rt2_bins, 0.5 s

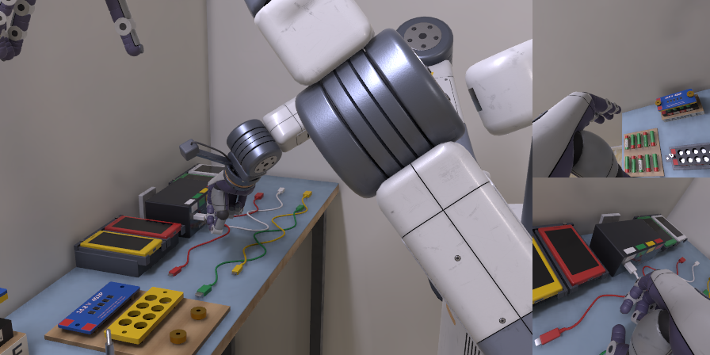R 425 -517 862, 23 3 -97, 18 -98 1, 7, tips 18 31 107, 18 62 108, 6 43 74, -10 40 66, -21 39 59. L 529 -50 1260, 0 0 -100, -100 0 0, 96, tips 15 12 123, 21 -106 124, 4 -106 125, -13 -107 122, -28 -104 102. Base. Camera 364 593 1337, -3 -95 -32, -100 4 0

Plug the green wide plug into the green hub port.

0 126 165 128 128 130 198 237 128 128 128 128 128 128 128 128 128 128 128 128 128 128 128 128 128 128 128 128 128 0 128 128 128 128 128 128 128 128 128 128 128 128 128 128 128 128 128 128
